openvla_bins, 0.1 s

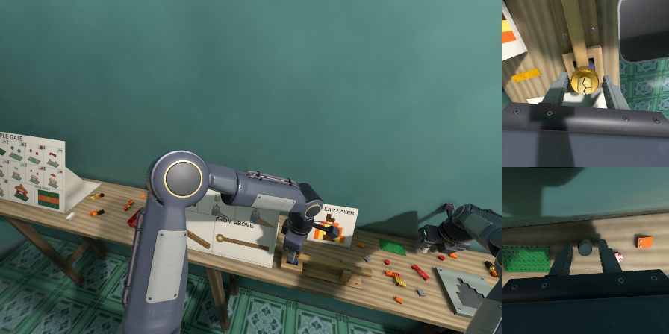R 608 279 725, 7 62 78, 97 15 -20, 39. L 136 262 654, 1 80 60, -49 52 -70, 52. Base. Camera 681, 0 -80 -60

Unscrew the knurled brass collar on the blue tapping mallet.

128 128 128 128 128 128 7 128 128 128 128 128 128 40 128 128 128
